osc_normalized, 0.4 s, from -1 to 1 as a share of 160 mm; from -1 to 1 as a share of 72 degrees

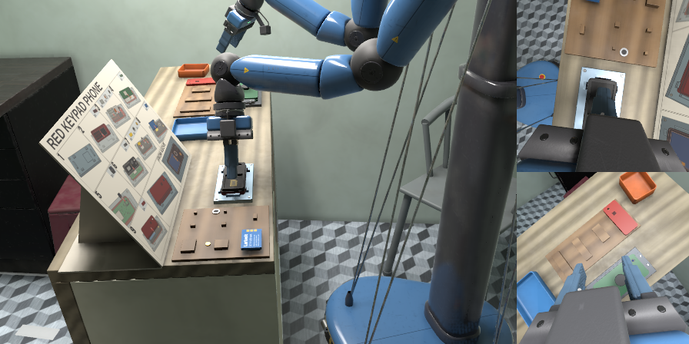R 424 -524 170, 42 -38 -82, -67 -74 0, 60. L 511 32 47, 11 44 -89, 97 -25 0, 0. Base. Camera 608 967 592, -14 -85 -50, -98 20 -6

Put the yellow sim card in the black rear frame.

[0.000, 0.000, 0.000, 0.000, 0.000, 0.000, -0.27, 0.001, 0.005, -0.045, 0.000, 0.000, 0.000, 0.99, 0.000, 0.000, 0.000]
